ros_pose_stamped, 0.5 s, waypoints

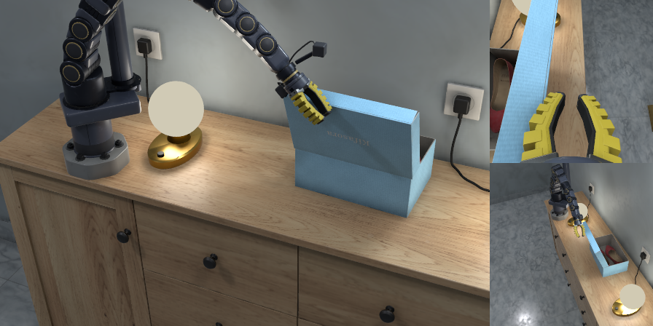R 422 421 279, 54 46 -70, 65 -76 0, 17. Camera 1608 -138 1052, -78 26 -57, 34 94 -3
pose: {position: {x: 0.4222, y: 0.4212, z: 0.2787}, orientation: {x: -0.866, y: -0.318, z: -0.363, w: 0.134}}
gripper: {position: 0.0167}

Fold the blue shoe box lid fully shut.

pose: {position: {x: 0.3440, y: 0.5104, z: 0.2737}, orientation: {x: -0.833, y: -0.395, z: -0.350, w: 0.165}}
gripper: {position: 0.0150}
